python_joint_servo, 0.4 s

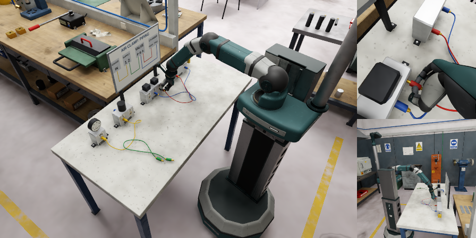R joints 89 78 61 27 95, 105 -669 36, 60 -22 -77, -79 -9 -60, 2, tips 18 34 106, 19 56 108, 6 45 63. Torso joints 840. Base. Camera 913 318 1105, -48 -49 -72, -72 70 0
arm.servo_j([1.552, 1.365, 1.067, 0.478, 1.654])
arm.gripper.move(0.002)
arm.move_thumb(0.018, 0.034, 0.106)
arm.move_index(0.019, 0.056, 0.108)
arm.move_middle(0.006, 0.045, 0.063)
torso.move(0.840)
base.move(0.000, 0.000, 0.000)

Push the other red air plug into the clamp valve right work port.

arm.servo_j([1.548, 1.422, 0.925, 0.625, 1.737])
arm.gripper.move(0.000)
arm.move_thumb(0.021, 0.053, 0.094)
arm.move_index(0.023, 0.038, 0.095)
